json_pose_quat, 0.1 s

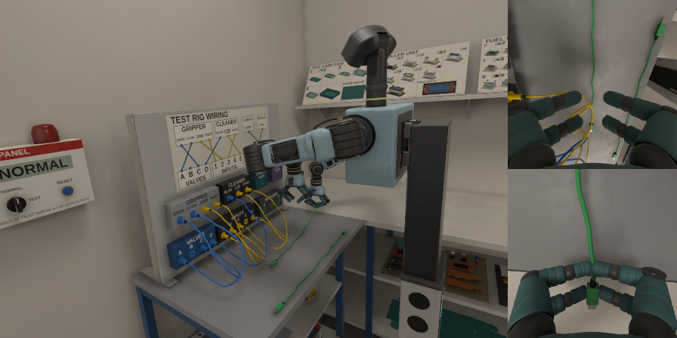R 421 -328 30, 0 0 -100, 100 9 0, 0, tips 19 -6 106, 19 6 107, -19 13 107, -19 -12 107. L 382 -36 168, -1 1 -100, -99 -11 1, 24, tips 19 20 109, 19 -20 109, -19 -20 109, -19 21 110. Base. Camera -185 960 602, 60 -76 -23, -79 -60 -8
{"right": {"position": [0.421, -0.328, 0.030], "rotation": [0.000, -0.673, -0.739, -0.001], "gripper": 0.000, "thumb": [0.019, -0.006, 0.106], "index": [0.019, 0.006, 0.107], "middle": [-0.019, 0.013, 0.107], "ring": [-0.019, -0.012, 0.107]}, "left": {"position": [0.382, -0.036, 0.168], "rotation": [0.000, 0.744, -0.668, -0.006], "gripper": 0.024, "thumb": [0.019, 0.020, 0.109], "index": [0.019, -0.020, 0.109], "middle": [-0.019, -0.020, 0.109], "ring": [-0.019, 0.021, 0.110]}, "base": [0.000, 0.000, 0.000]}

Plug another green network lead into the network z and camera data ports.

{"right": {"position": [0.426, -0.378, 0.031], "rotation": [-0.001, -0.673, -0.739, 0.000], "thumb": [0.019, 0.005, 0.097], "index": [0.019, -0.010, 0.091], "middle": [-0.019, -0.007, 0.090], "ring": [-0.019, 0.006, 0.090]}, "left": {"position": [0.382, -0.036, 0.109], "rotation": [0.001, 0.744, -0.669, -0.001]}}
